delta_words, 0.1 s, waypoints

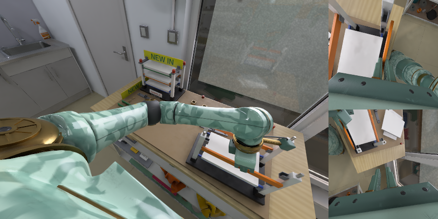R 457 207 105, 24 91 35, 50 -42 76, 16. L 274 434 155, 29 94 -18, -51 0 -86, 7. Base. Head 34 45. Camera 640, 0 71 71, 100 0 0

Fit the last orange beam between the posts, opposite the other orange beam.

R left 1 tipaway 0 L down 5 away 1 close 7 B500500500
